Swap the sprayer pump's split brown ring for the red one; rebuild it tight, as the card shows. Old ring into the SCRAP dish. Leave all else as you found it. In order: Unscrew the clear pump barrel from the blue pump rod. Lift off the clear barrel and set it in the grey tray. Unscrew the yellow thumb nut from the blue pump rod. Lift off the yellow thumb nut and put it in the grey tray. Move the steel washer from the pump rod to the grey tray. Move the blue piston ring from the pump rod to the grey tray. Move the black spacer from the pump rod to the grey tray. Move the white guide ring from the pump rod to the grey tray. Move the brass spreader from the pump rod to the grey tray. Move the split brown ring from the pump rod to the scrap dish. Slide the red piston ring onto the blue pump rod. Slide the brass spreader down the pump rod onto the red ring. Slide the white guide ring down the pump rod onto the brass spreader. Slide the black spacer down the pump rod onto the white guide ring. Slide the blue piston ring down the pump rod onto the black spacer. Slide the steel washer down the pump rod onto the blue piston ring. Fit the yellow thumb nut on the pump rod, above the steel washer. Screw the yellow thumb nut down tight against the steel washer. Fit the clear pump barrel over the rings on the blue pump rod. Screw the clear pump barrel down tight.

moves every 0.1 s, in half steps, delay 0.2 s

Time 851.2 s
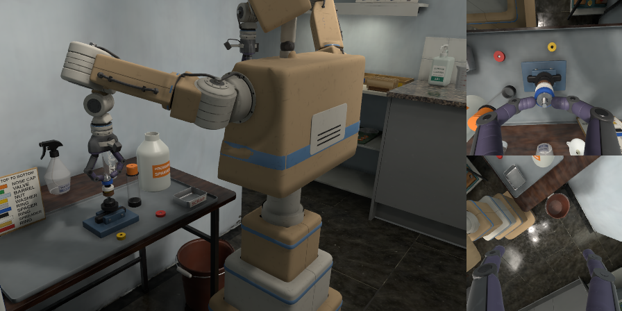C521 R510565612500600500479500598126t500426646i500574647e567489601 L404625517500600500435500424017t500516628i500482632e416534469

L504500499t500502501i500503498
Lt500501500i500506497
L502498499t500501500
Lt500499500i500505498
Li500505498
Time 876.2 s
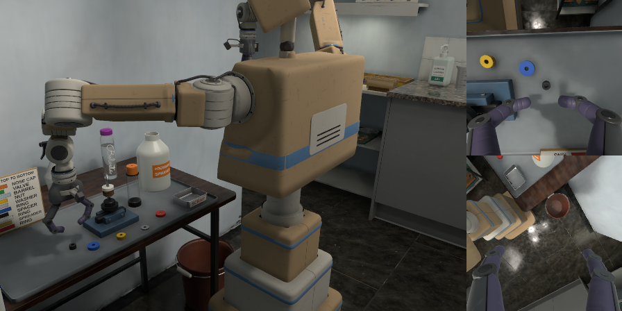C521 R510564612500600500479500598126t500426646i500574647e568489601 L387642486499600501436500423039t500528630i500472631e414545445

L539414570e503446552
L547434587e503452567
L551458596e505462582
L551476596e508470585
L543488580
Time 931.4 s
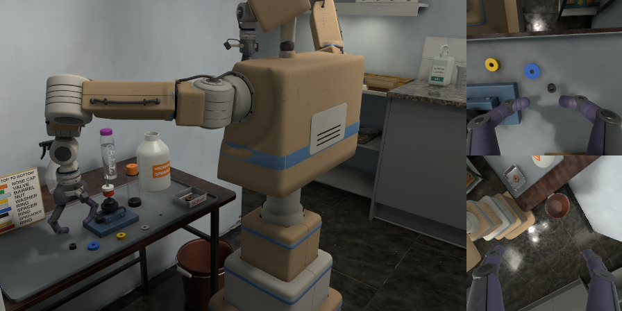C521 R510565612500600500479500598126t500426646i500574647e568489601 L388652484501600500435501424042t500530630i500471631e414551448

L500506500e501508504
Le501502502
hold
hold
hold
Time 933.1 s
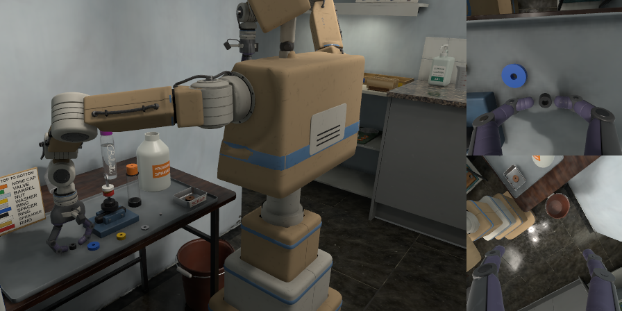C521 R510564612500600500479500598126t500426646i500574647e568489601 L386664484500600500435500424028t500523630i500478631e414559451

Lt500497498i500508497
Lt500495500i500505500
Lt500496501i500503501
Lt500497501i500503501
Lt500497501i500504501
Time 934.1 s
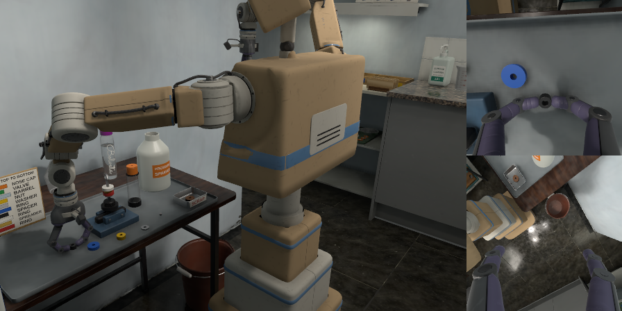C521 R510564612500600500479500598126t500426646i500574647e567489601 L386664484500600500435500424016t500518630i500486630e414559451

Lt500495498i500508497
L504498501i500507498
hold
hold
L502500499
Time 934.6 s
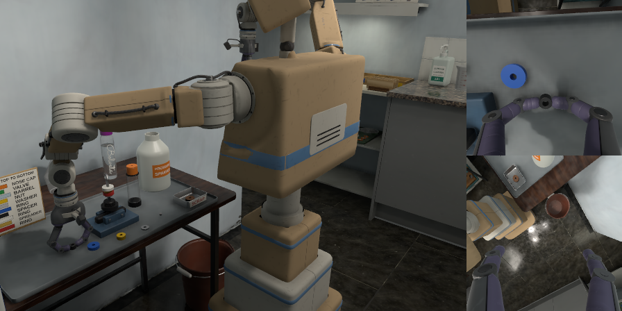C521 R510564612500600500479500598126t500426646i500574647e567489601 L386664484500600500435500424014t500517629i500487630e414559451

hold
L502498499
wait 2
L502486499
L502470499
L504452501
L503436503
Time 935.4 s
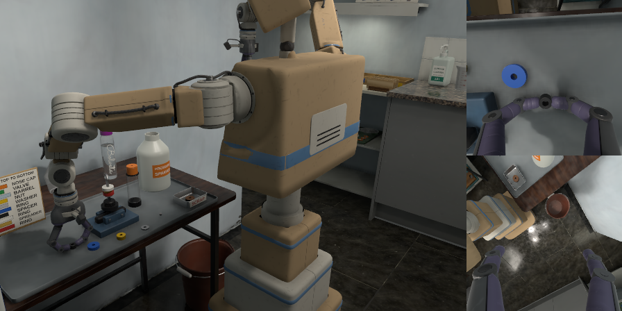C521 R510565612500600500479500598126t500426646i500574647e567489601 L386662484500600500435500424014t500517629i500487630e414558450

L504414507
L508398510
L512390518
L516390527
L524400542498498499500e502442523
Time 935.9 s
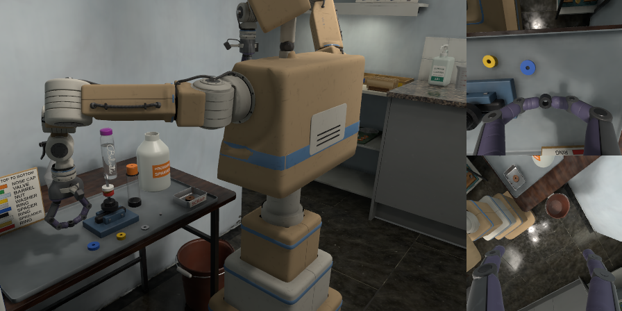C521 R510564612500600500479500598126t500426646i500574647e567489601 L387641486500600501435500424014t500517629i500487630e414547445

L533410556e503438542
L541426573e505438559
L546444585e506450572
L549464588
L548480585t500495499i500508496
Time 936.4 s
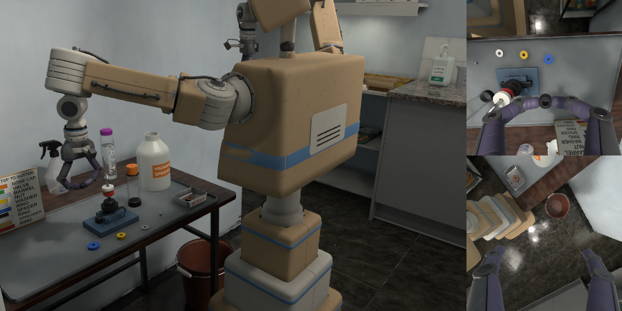C521 R510564612500600500479500598126t500426646i500574647e567489601 L395620502499600500436499424014t500517629i500487630e415533455

L541490573
L530494551
L516498525
hold
hold
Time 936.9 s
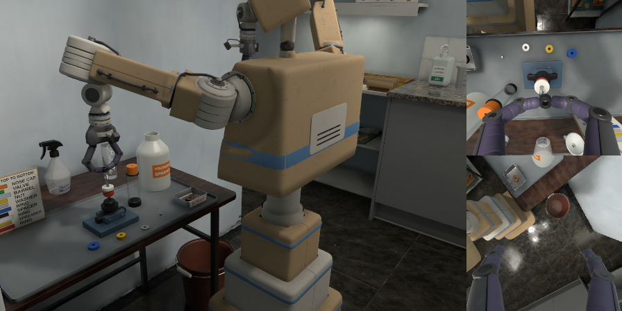C521 R510565612500600500479500598126t500426646i500574647e568489601 L404618517500600499436499423013t500517630i500487630e417531468

hold
hold
hold
hold
L501498496
hold
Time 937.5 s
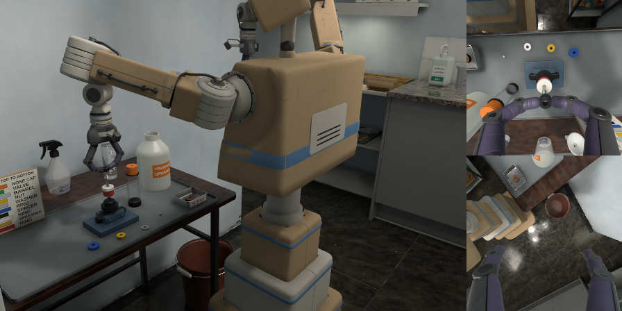C521 R510565612500600500479500598126t500426646i500574647e568489601 L404618517500600500436500424013t500517630i500487630e417531468

hold
hold
L504502501
L506508502
L506514502
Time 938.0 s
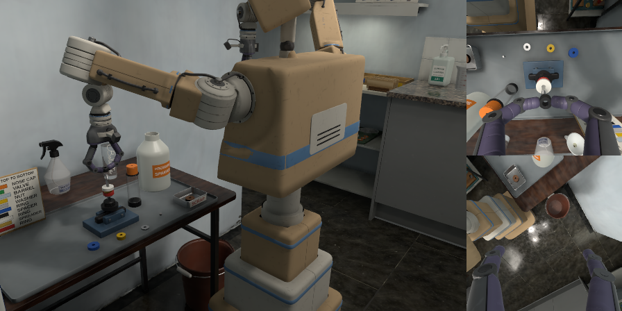C521 R510565612500600500479500598126t500426646i500574647e568489601 L404619517500600500436500424013t500517630i500487630e416532468

L504516499
L502522499
L502528499
L502532501
L502532499
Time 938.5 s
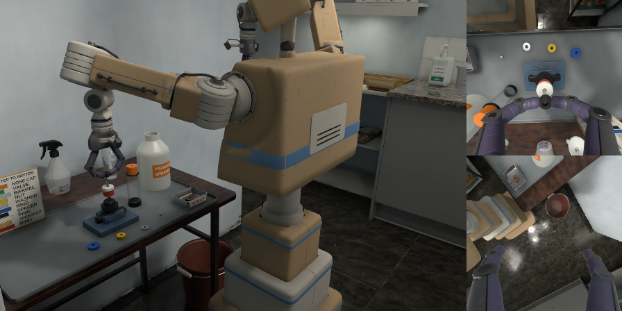C521 R510565612500600500479500598126t500426646i500574647e568489601 L404624517500600500436500424013t500517630i500487630e416535469

L502526499
L502516499
L502506499
hold
L502498499
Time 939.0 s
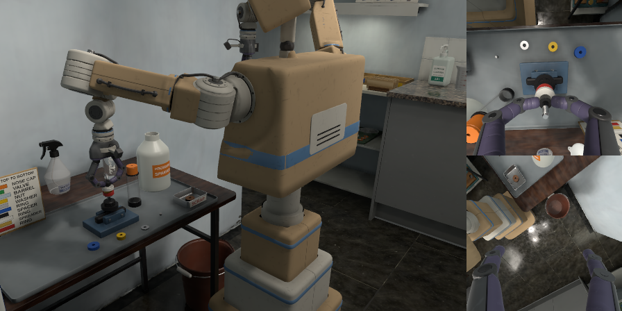C521 R510565612500600500479500598126t500426646i500574647e568489601 L404630517500600500436500424013t500517630i500487630e415539470

hold
Lt500496498i500506498
Lt500499499i500502499
Lt500501500i500499500
Lt500503500i500497500
L505496497t500505500i500495500
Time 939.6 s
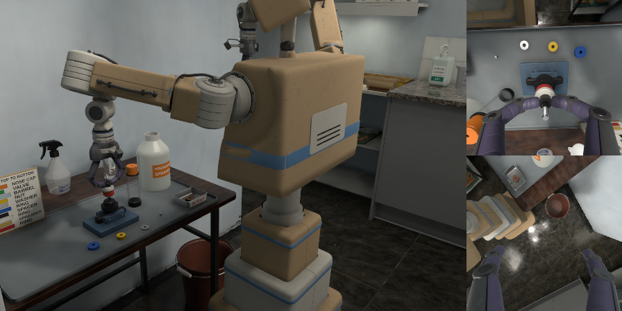C521 R510565612500600500479500598126t500426646i500574647e568489601 L404631517500600500436500424015t500518630i500486631e415539470

L521496485502498501500t500514501i500485500
L535494468t500510501i500487500e497496466
L534502449t500505500i500491500e496494451
L523512436t500500499e497506449
L503528426t500499499e496520439
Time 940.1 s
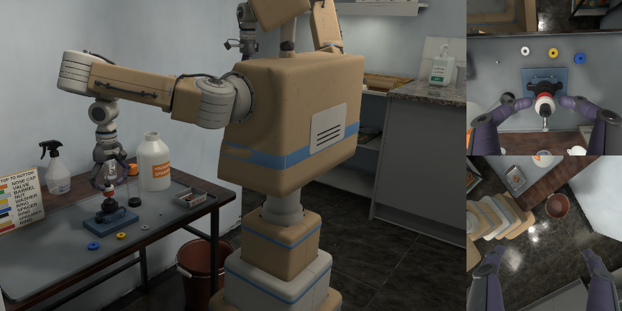C521 R510565612500600500479500598126t500426646i500574647e568489601 L409631512499600501436500423041t500530631i500472631e414538463

L486542420499502498500e498528439
L474554421e500530446
L468560425
L469564436
L475566448e503552472
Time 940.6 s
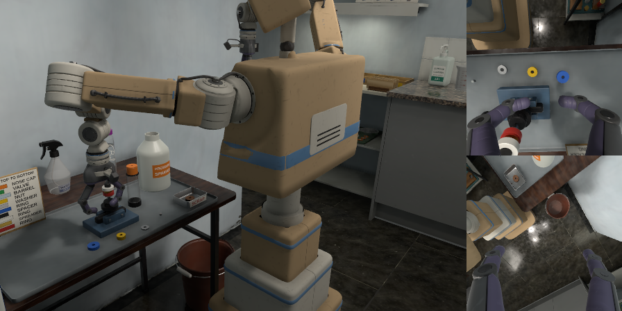C521 R510564612500600500479500598126t500426646i500574647e567489601 L405642493501600500436501424041t500529630i500472631e414544448

L484556467e502542486
L492542483e500530500
L499522496
hold
hold
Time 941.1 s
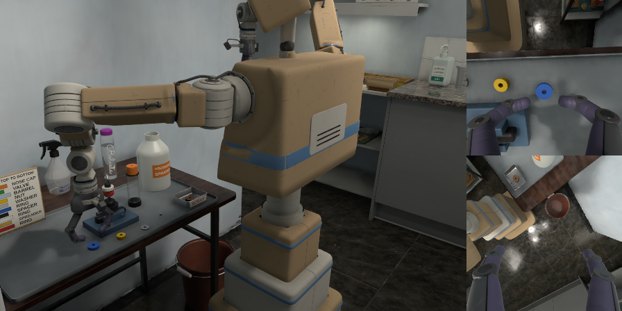C521 R510565612500600500479500598126t500426646i500574647e568489601 L400656485501600500436500424041t500529630i500472631e414553444

L502496501
L502500501
L502522501
L504544501499502502500
L504542501
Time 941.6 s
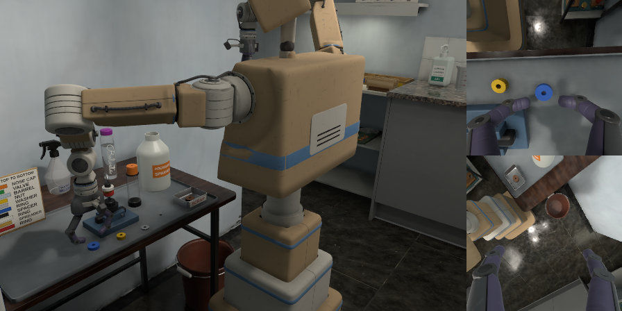C521 R510564612500600500479500598126t500426646i500574647e567489601 L400658485500600500436500424041t500529630i500472631e414554444

L504524501
hold
hold
hold
Lt500494500i500505500
hold
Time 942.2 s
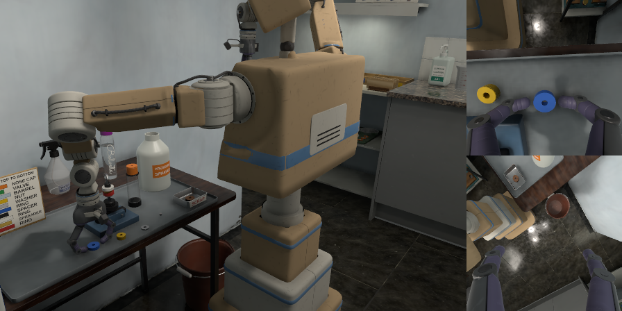C521 R510564612500600500479500598126t500426646i500574647e567489601 L401664485500600500435500424041t500529630i500472630e414558446

hold
L502498501i500505500
Lt500502500i500501500
Lt500500499i500504499
Lt500498498i500506497
Lt500496498i500507497
L502498499t500495498
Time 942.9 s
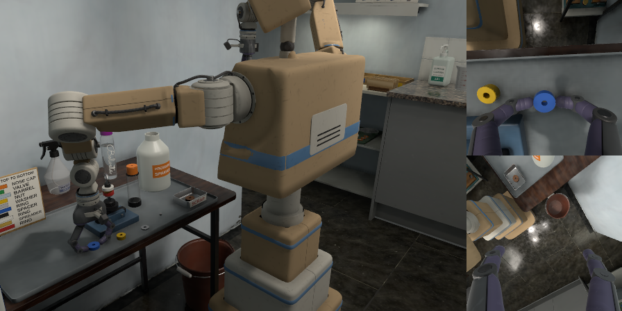C521 R510565612500600500479500598126t500426646i500574647e567489601 L401664485500600500435500424031t500525630i500477630e414558447

L502498499502500499500t500497500i500503500
Lt500498500i500502500
hold
Li500504499
Lt500497499i500505498
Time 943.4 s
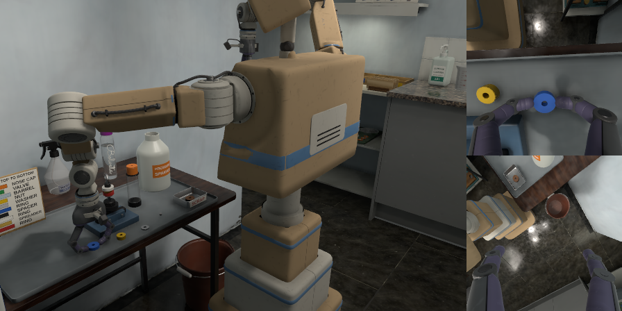C521 R510564612500600500479500598126t500426646i500574647e567489601 L400664485500600501435501424029t500524629i500478630e414558446

L502496501i500506498
L502486501498500501500t500496499i500507498
L502472501i500508497
L502454501t500497499i500505498
L502440501t500498499i500503499
L503420505
L504404509
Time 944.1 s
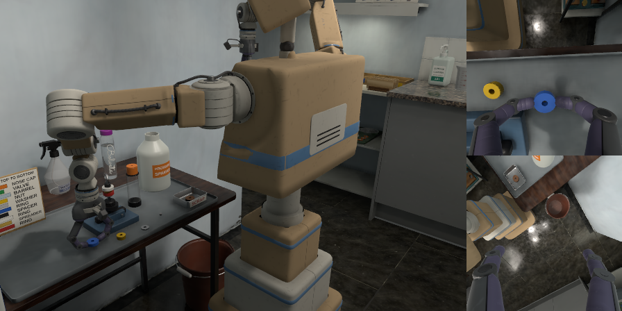C521 R510564612500600500479500598126t500426646i500574647e567489601 L400658485500600500435500424029t500524630i500478630e414554444

L504394516t500497499i500505498
L505396522i500506498e502450509
L507400537t500496499e500446531
L507408552t500495498i500507497e500440548
L509422569i500507497e500444568
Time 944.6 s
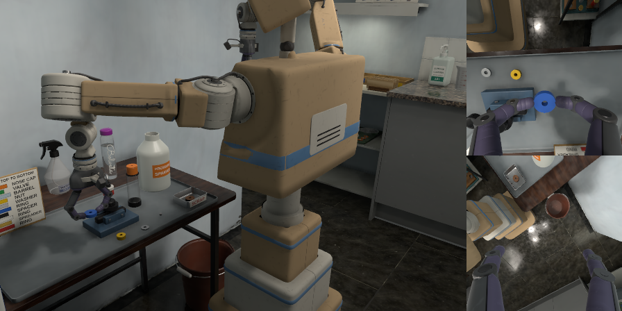C521 R510564612500600500479500598126t500426646i500574647e567489601 L401634489499600500435500424029t500524630i500478630e415542443

L509440581t500494498i500508497e503450583
L511460590t500496499i500506498e506460595
L511474592500498500500t500498500i500504499
L510488573
L507494552
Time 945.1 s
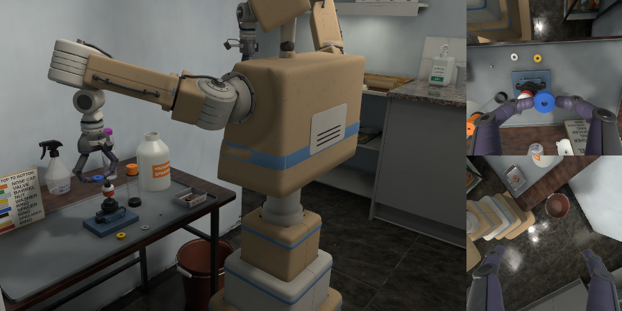C521 R510565612500600500479500598126t500426646i500574647e567489601 L403619508500600499435499424029t500523630i500478630e416530462

L505498526t500497499
hold
hold
hold
L503504497
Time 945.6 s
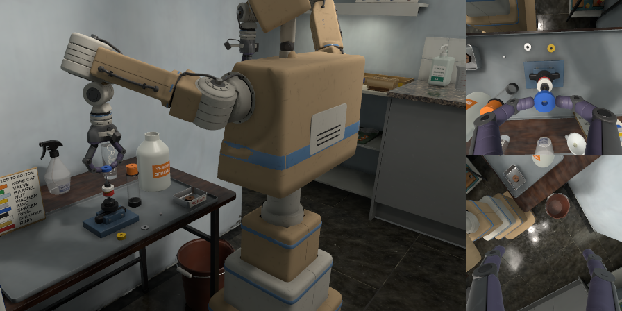C521 R510565612500600500479500598126t500426646i500574647e568489601 L404618518500600499436499423029t500524630i500478631e417530469

L503512497502502501500
L503516497
L503518497
L502526499
L502534499
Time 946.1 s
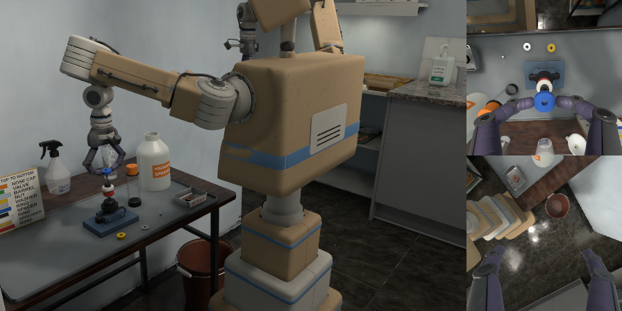C521 R510565612500600500479500598126t500426646i500574647e568489601 L404621517500600500435500424029t500524630i500478631e416532468

L502528499
L502518499
L502506499
hold
hold
